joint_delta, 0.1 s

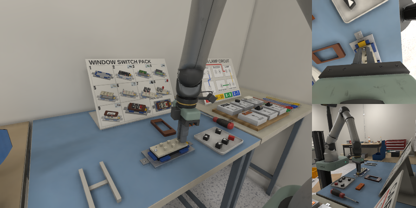R joints -17 30 -29 129 31 28 72, 424 -52 43, 0 0 -100, -95 31 0, 13. Torso joints 557. Camera 91 307 346, 76 -54 -36, -56 -82 6

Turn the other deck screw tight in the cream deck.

R568485575501431484283500
